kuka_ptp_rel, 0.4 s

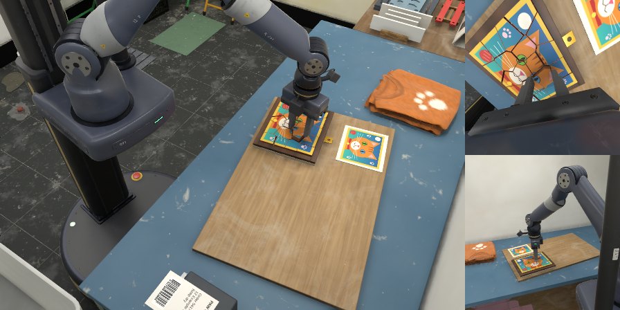R joints -38 54 73 0 53 -53, 477 322 56, 0 0 -100, 100 1 0, 38. Torso joints 536. Base. Camera 844 -360 798, -44 49 -75, 75 67 0

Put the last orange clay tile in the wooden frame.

PTP_REL {A1 0.00, A2 1.11, A3 0.04, A4 -0.01, A5 -1.11, A6 -0.27}
GRIP(34.9)
